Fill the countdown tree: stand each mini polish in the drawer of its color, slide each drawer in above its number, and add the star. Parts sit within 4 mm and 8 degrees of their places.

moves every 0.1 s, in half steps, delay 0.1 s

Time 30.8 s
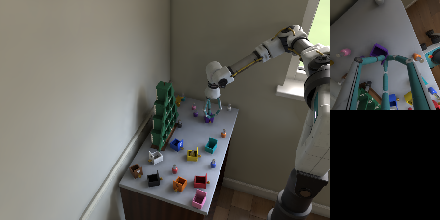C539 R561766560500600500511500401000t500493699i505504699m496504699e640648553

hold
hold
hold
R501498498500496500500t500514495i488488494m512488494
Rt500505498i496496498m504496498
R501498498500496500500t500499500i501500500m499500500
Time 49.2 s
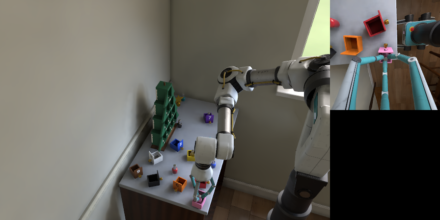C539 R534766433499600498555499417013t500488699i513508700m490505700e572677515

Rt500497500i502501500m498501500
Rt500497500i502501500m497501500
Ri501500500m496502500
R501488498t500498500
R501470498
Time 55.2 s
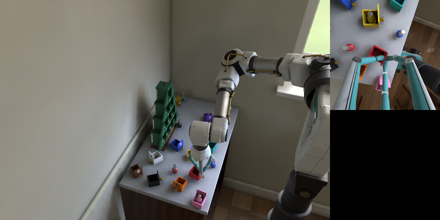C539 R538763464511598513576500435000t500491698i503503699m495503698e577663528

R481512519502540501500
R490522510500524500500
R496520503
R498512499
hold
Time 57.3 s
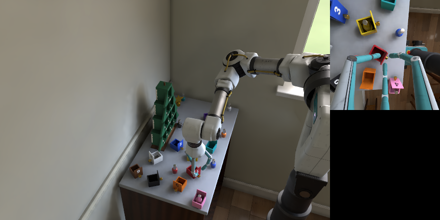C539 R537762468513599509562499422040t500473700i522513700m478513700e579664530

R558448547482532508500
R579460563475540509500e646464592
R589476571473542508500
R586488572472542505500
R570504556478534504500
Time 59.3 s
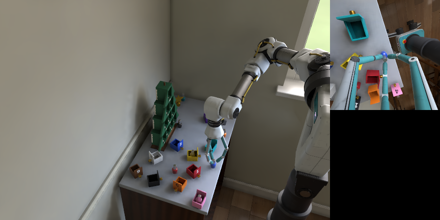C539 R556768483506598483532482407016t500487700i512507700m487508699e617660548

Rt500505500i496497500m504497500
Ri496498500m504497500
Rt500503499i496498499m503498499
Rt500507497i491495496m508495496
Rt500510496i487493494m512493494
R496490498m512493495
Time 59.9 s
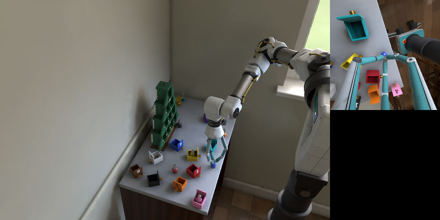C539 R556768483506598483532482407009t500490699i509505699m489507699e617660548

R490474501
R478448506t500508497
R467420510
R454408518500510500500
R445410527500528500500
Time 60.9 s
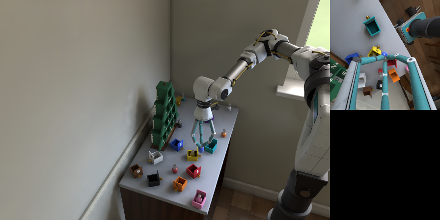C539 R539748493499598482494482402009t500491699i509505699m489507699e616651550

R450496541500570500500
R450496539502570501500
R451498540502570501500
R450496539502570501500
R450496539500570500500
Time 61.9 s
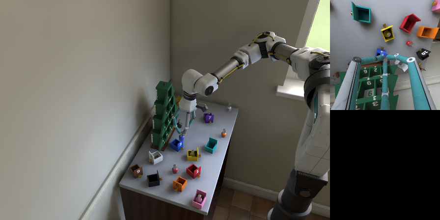C539 R517748512485599492413483454009t500491699i509505699m489507699e612654549

R471522521499542502500
R483524511500526500500
R493516505
R497506501
hold
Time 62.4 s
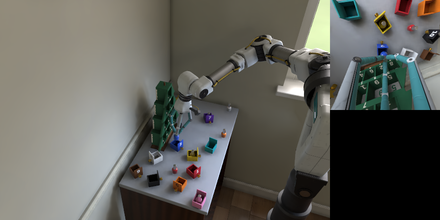C539 R514752514484598494407483468009t500491699i509505699m489507699e609656547

hold
hold
R502512496501500498500
R502528496501500494500
R502546496
R500556496501500494500
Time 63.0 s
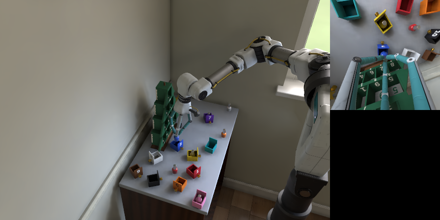C539 R514756514486599494407485468009t500491699i509505699m489507699e607658546

R502554496
R502544496
R502534496
R501526498
hold
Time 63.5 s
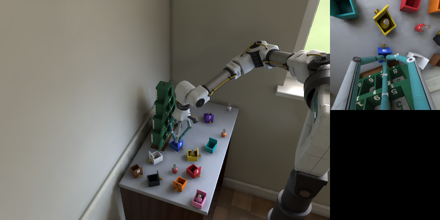C539 R514766514488599494406487468009t500491699i509505699m489507699e605662544

hold
R502500496
hold
hold
R501498498500498500500t500504499i494497498m506497498
R501498498502496501500t500499500i500500501m501500500
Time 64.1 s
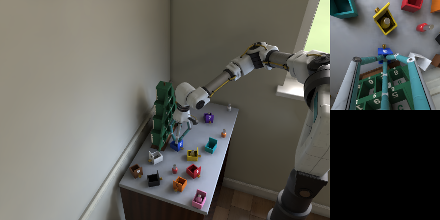C539 R514767514488599494406486468009t500490699i509505699m489507699e605663544

Ri501500500m499500500
Rt500499500i501501500m499501500
R502498496500498500500t500498500i501501499m498501500
Rt500497500i502501500m498501500
Rt500497500i503501500m497501500
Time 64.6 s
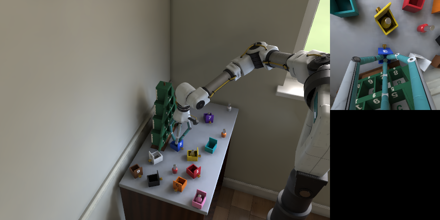C539 R514767514488599495407486466015t500487699i511507700m486508699e605663544

Rt500497500i503502500m499501500
R499486497t500495500i505503500m497502500
R499466497t500490500i509505500m492504500e501480507
R506446485504490497500t500490500i509505500m492504500
R515434463507474495500
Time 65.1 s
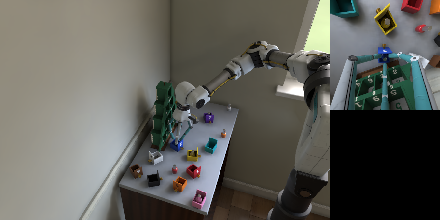C539 R514763514488599495407487465036t500476699i521512700m478512699e605661545

R522442439509454491500
R521462423513440489500
R516482415512432486500
R504492416513428484500
R496496418511428483500
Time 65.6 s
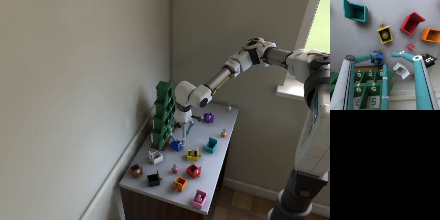C539 R518756498497600500432498427041t500473699i524514700m477513699e598658543

R487496423509428482500e417492460
R476496426507428483500
R468496428505426482500
R450496437505428482500
R426498447503430481500
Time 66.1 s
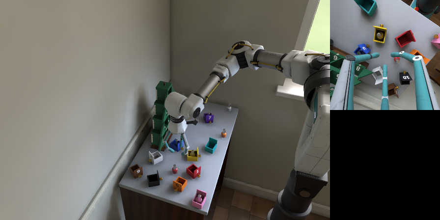C539 R513756486507600505472507404041t500473699i524514700m477513699e580657533

R400498466502440483500
R380498490500454487500
R370498514500470491500
R369500527500482496500e423498399
R389510529501490498500
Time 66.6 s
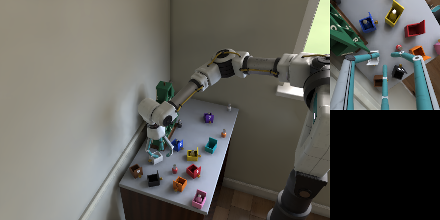C539 R490756485515598509504508400041t500473699i524514700m477513699e560657513

R419522524502494501500
R454526514
R478518506
hold
hold
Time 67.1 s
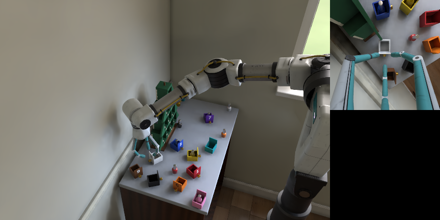C539 R479760488515598510506509401041t500473699i524514700m477513699e554659502

hold
hold
Rt500495500i505503500m503498501
hold
Rt500495500i505503500m503498500
Rt500495500i505503500m505498500
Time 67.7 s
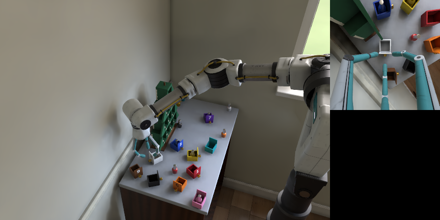C539 R479760488515598510506509401046t500468699i529517700m480512700e554659502

Rt500495500m505498500
Rt500496500m504498500
Rm504497499
hold
Rt500499500
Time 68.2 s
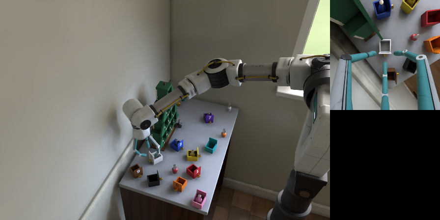C539 R479760488515598510506509401047t500463699i532519700m487508699e554659502

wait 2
R503516499
R503536499
R504556500
R507562499
R508554502
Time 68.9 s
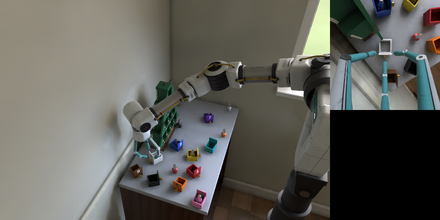C539 R479768489515598510506509401047t500462699i532519700m487507699e553663499

R508542502
R504522500
R504510497
hold
hold
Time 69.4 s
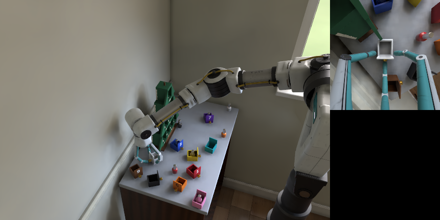C539 R480773489515598510506509401047t500462699i532519700m487507699e554667497

hold
Rt500511500i487492500
hold
Ri490494500
Rt500508499i489493498
Rt500512498i485488496
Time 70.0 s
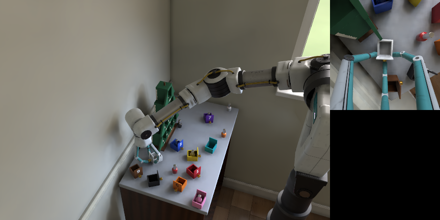C539 R480773489515598510506509401037t500469700i525516701m487507699e554667497

Rt500516498i483486495
Rt500518497i484482494
Rt500519497i485479494m501500501
Rt500520495i487476494m502500501
hold
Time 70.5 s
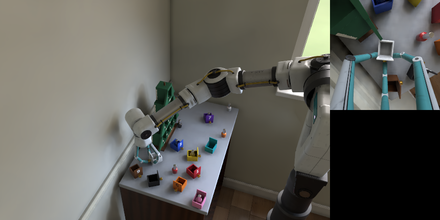C539 R480773489515598510506509401036t500472701i523517701m486508700e554667497

hold
hold
R497488485
R492474473
R492442473498500499500e490468506
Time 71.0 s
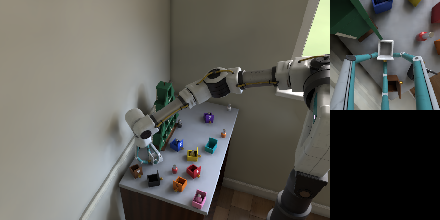C539 R480773488515598510506509401036t500472700i524517701m487509701e553666496

R495412479e492452523
R497398476496500498500e495448527
R504402463496498498500e497452523
R536428458498486499500e514464546
R578458460499474497500e536476572
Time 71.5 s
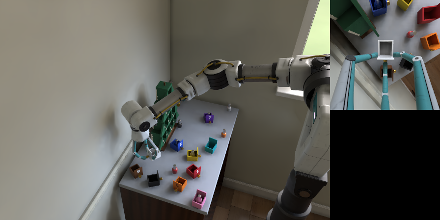C539 R479756482515599508507507401036t500472700i525517702m487509701e553657502

R615484469499464497500e555488591
R635496477498458499500e564490596
R643502479498456499500
R645504480500456500500
R645506480501456498500
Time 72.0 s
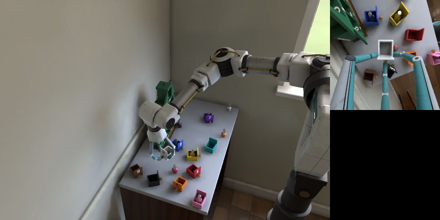C539 R501754477512599512533507406036t500472700i525517702m487509701e566654521

R645506483499456497500
R643504484499456497500e565496560
R645506485499456497500e564496555
R642506486499458497500
R635512486499460497500
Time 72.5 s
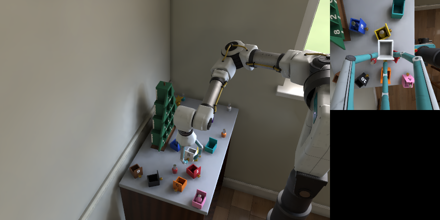C539 R530755475508599515561508421036t500472700i525517702m487509701e579654533

R610528489501468498500
R582546492501476498500
R549562493501486498500
R523570494
R509568496
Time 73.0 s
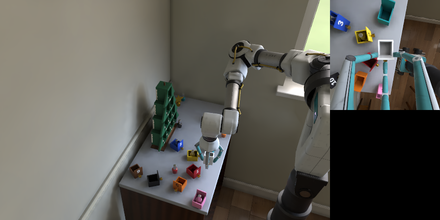C539 R549765473506598517575507434036t500472700i525517702m487509701e585660535

R504560497
R501540498
hold
R501504498499500502500
hold
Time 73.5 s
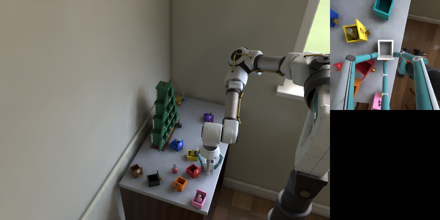C539 R549773473506598517575507434036t500473700i525517702m487509701e586665534

hold
hold
Rt500485500i510506500m500498498
Ri515508500m499497497
Rt500484500i515510500m499499498
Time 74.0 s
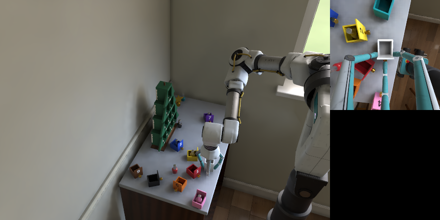C539 R549773473505599516575507434052t500459700i536522702m487506698e586665534

Rt500494499i505503499m499501500
Rt500502499i496497498
Rt500506500i494495499m500501502
Rt500505500i495496499m501501501
hold
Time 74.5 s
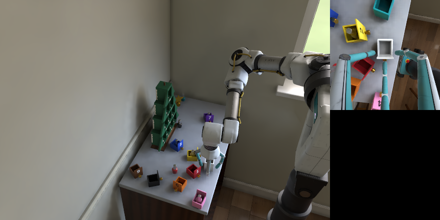C539 R549773473505599516575507434049t500461700i533519700m487508700e586665534

Rt500501500
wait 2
R500482496
R499462493
R498436492
R499422493
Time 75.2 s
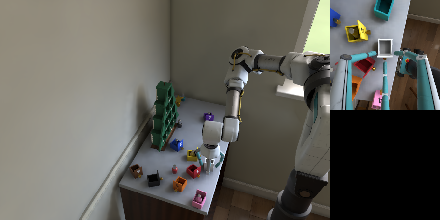C539 R549768473505599516575507434048t500462700i533519700m487508700e586662535

R499422493e499456515
R500436496e496458512
R502458496e498472508
Re502486505
hold
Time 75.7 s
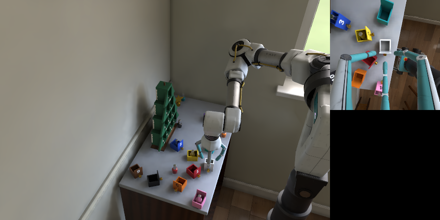C539 R549757472505599516575507434048t500462700i533519700m487508700e585656537

hold
hold
R497486510502504501500t500503500i498498500m490505500
R495474527501508503500t500509500i493496500
R490474561502520505500t500503499i496498499m496502499
R487482591502530508500t500513496i483490495m516491494
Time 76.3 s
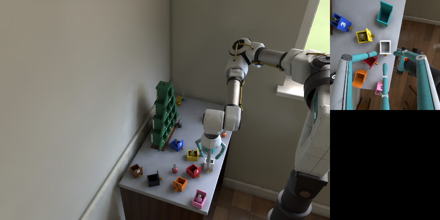C539 R548754476505599517572508431046t500468699i528516699m478513699e588654539

R485492617504538509500t500504500i497498500m498501500
R484496630505542512500i499500502
R486498636505544512500t500498502
R488498639504546514500
R492500637504546514500
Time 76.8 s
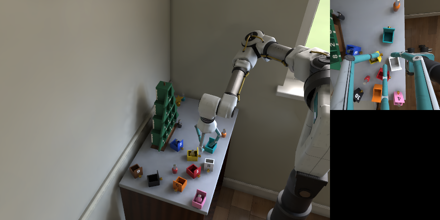C539 R545753502502598518548514413041t500473699i523514700m477513699e605650548

R498500638504546514500e582478526
R501500637504546514500
R503498638504548514500
R507500638504548514500
R507500638503548515500
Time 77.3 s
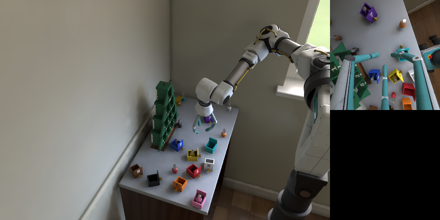C539 R544754528500598519519519404041t500473699i523514700m477513699e621646552

R507500638503548515500
R506498637503548515500
R500498639503546515500e537488504
R494498638503546515500
R483498636503544515500
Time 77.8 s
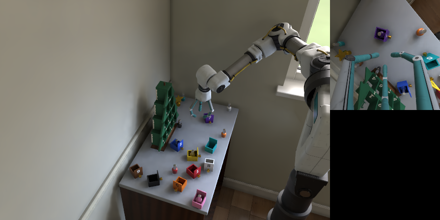C539 R545754557497598521484520403041t500473699i523514700m477513699e630644553

R475498634501542514500
R467498632501540514500
R459498630501538514500
R450498626502538513500
R446498625502536513500
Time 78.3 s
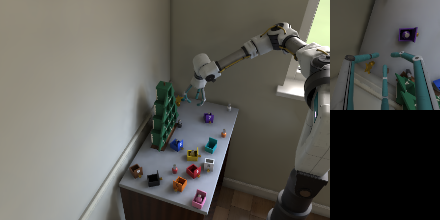C539 R538755588494597523452517414041t500473699i523514700m477513699e624646552

R443502619501534512500e411520479
R447506610501530512500
R458514586501522510500
R473522558503514506500
R488520530503508504500
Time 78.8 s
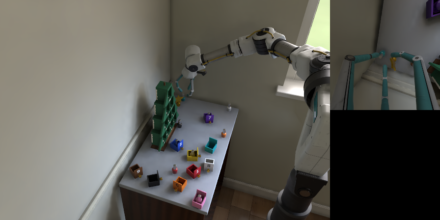C539 R528757608492597523436513424041t500473699i523514700m477513699e608651548

hold
hold
hold
hold
hold
hold
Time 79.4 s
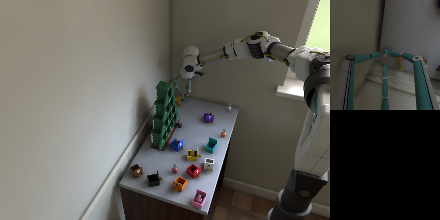C539 R527760611491597524434513426041t500473699i523514700m477513699e606652547

R502494496
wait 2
R500518500t500505500i495497500m504498500
R499538506
R499546506t500505500i495497500m504498500
R497538505t500505500i495497500m504498500
Rt500505500i495497500m504498500
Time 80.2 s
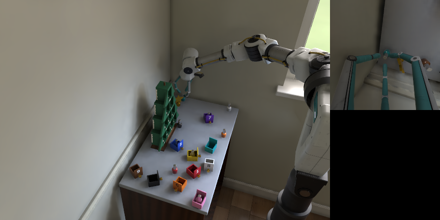C539 R526766613491597524434513426028t500480699i517510700m482511699e601657544

Rt500505500i495497500m504498500
Rt500505500i495497500m504498500
Rt500505500i495497500m504497500
R503496495t500505500i495497500m504497500
Rt500505500m504497500
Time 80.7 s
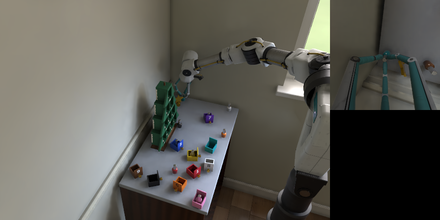C539 R526767613491597524434513426013t500487699i510506700m487507699e600658544

Rt500501500i498498499m501499500
Rt500505497i493495496m507496497
Rt500509496i488492494m512493495
R502496496t500510496i488493495m512493495
Rt500509497
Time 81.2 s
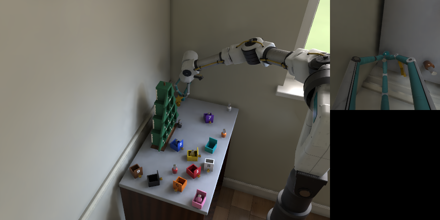C539 R526768613491597524434513426009t500489699i508505699m489506699e600658544

hold
hold
R503474495
R503450495
R507414490
R515394481500504500500e549440531
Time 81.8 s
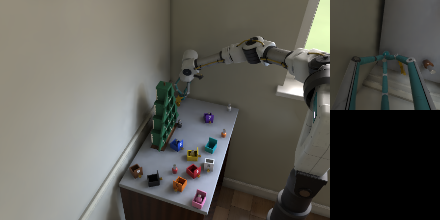C539 R526763613491597524434513426009t500489699i507505699m489507699e603654546

R535402453500508500500
R558426422500514500500
R577458399500520500500
R584478386500522500500
R580492377498524499500
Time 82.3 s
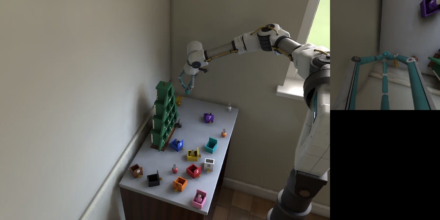C539 R535748601493596526428513432009t500489699i507505699m489507699e624644553

R572496371498528499500
R558496363498530499500
R546496359498534499500e529494502
R530496355498536499500
R517496355498538499500
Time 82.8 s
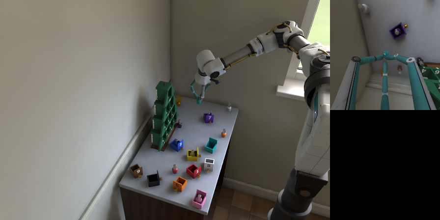C539 R548748574499596527416513448009t500489699i507505699m489507699e635643553

R506496353498540499500
R502496353498540499500
R505496352498540499500m512492495
R507498352500540500500e449518493
R514496353500540500500e447516492
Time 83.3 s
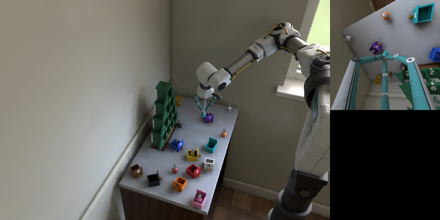C539 R550748545506597525405513473009t500489699i507505699m489506699e626646553

R521498357500538500500
R528500360498536499500
R534506370498532499500
R527516399498524499500
R521526432500516500500
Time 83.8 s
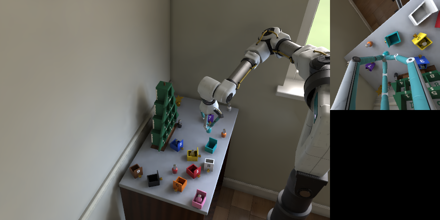C539 R555749515512597523401513499009t500489699i507505699m489506699e616651550

R513522464500510500500
hold
R502504492
hold
hold
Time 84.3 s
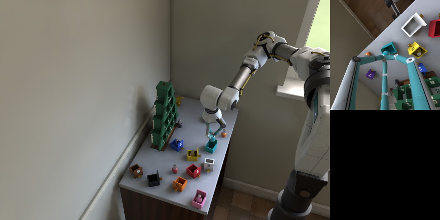C539 R557752510513597522401513503009t500489699i507505699m489506699e614654549

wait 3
R501498498
Ri490494496
hold
hold
R501512498497500501500
R500526496494500503500
R500546496492500502500
